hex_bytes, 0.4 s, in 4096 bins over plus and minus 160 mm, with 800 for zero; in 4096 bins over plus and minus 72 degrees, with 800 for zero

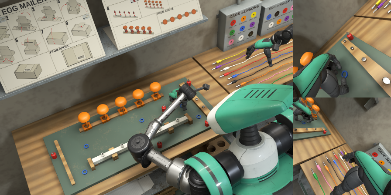R 447 1124 1309, -1 100 0, -80 -1 60, 96, tips 15 -12 123, 21 106 124, 4 106 125, -13 107 122, -28 104 102. L 62 1280 1189, -1 100 0, 33 0 -94, 15, tips 17 -26 106, 17 -68 107, 6 -44 74, -10 -40 66, -22 -39 60. Base. Camera 1306, -6 71 70, 100 9 0

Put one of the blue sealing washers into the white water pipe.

80080080080080080000080080080080080080080080080080080080080080080080C80A85B800800800D77800800800800800800800800800800800800800800800800800800
